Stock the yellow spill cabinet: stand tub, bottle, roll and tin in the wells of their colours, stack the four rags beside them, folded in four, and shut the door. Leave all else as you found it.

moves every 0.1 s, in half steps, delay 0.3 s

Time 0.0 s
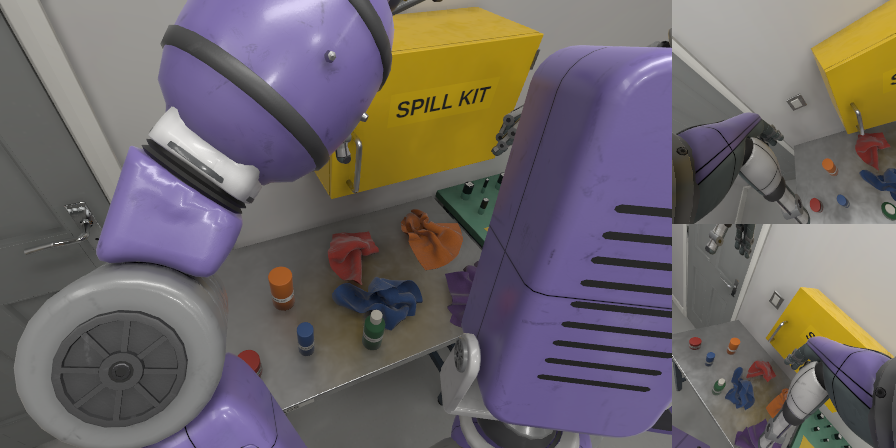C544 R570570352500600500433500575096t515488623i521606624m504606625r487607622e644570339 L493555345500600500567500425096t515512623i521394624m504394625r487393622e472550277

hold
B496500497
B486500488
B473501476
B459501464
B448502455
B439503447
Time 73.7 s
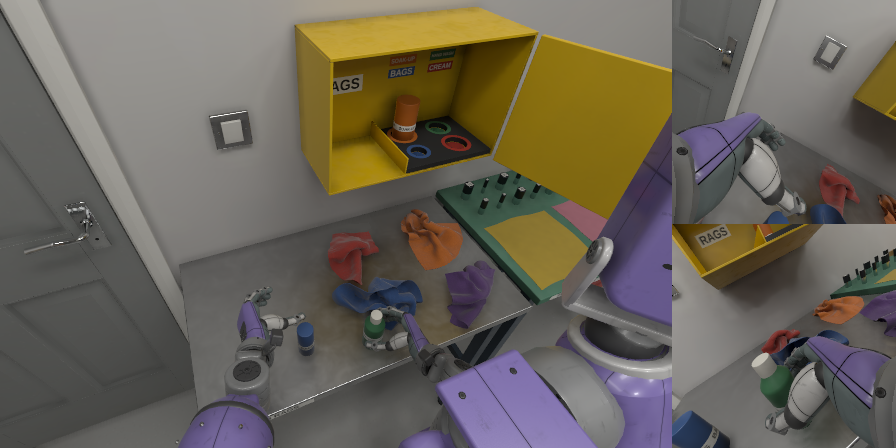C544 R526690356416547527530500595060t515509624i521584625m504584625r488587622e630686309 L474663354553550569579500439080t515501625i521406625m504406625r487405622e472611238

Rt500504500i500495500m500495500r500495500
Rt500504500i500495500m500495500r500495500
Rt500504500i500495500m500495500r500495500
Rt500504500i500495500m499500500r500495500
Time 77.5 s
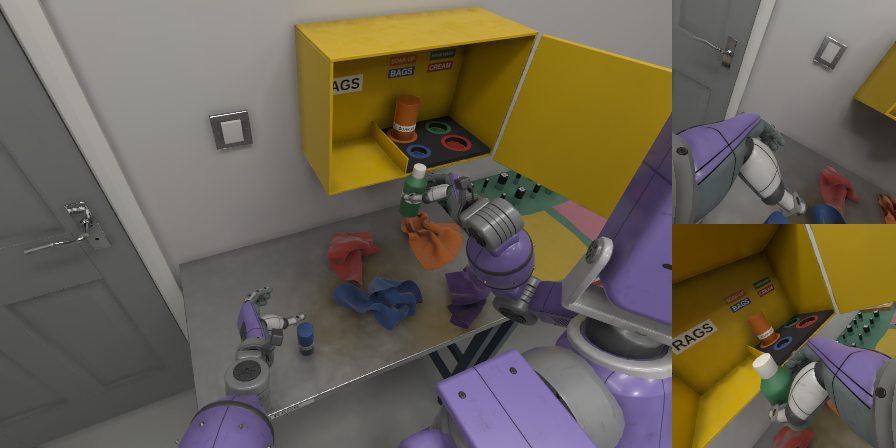C544 R548620406428547551558500581041t515518624i520573625m503574625r487572622e604662365 L474663354553550569579500439080t515501625i521406625m504406625r487405622e472611238

R563458554500518500500
R561464558500520500500
R557476560500520500500
R554486562500520500500
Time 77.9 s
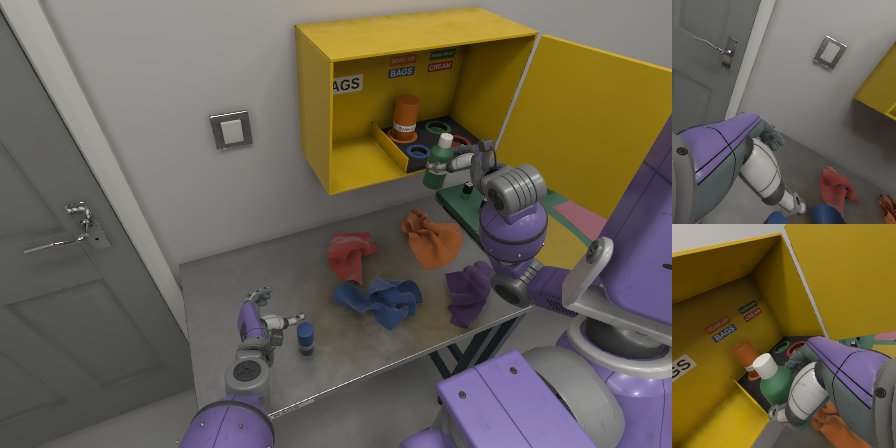C544 R562609417435547560568500573041t515518624i520573625m503574625r487572622e603657370 L474663354553550569579500439080t515501625i521406625m504406625r487405622e472611238

R548494564502518499500
R545498564502518499500
R546500565500518500500t500526493m501491497e527492515
R543500560501518502500e526490517
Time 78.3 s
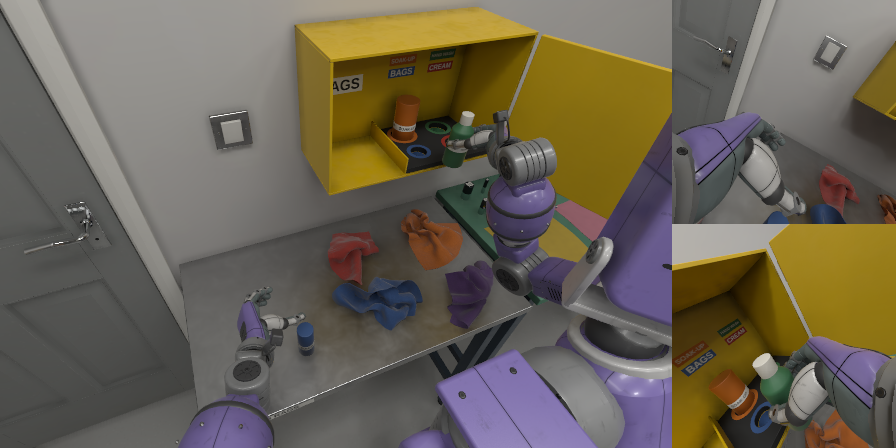C544 R572605428443547567576501565041t515518624i520573625m503574625r487572622e605653374 L474663354553550569579500439080t515501625i521406625m504406625r487405622e472611238

R527498540e516494509
hold
hold
hold
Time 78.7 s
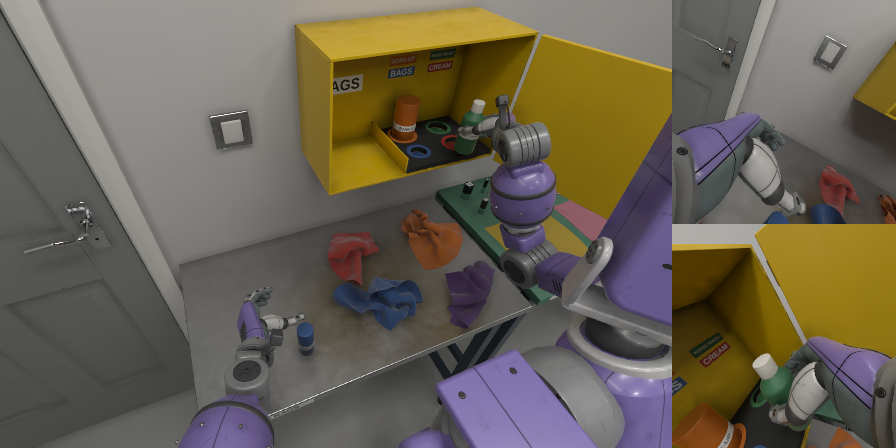C544 R583605443452547574584500554041t514518624i520572625m504574625r487572622e611652377 L474663354553550569579500439080t515501625i521406625m504406625r487405622e472611238

R492502524
R486502551
R480502564
R481500561e508474519
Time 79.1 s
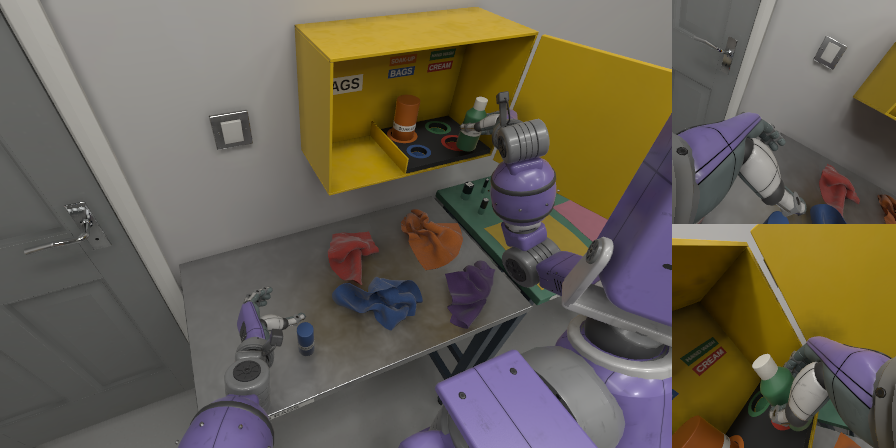C544 R583605444453547575584500554041t514517624i520572625m504574625r487572622e611651377 L474663354553550569579500439080t515501625i521406625m504406625r487405622e472611238

R482500560e525466527
R485502561e535462530 L502500499
R486502558e530462526
R486504551e519466521
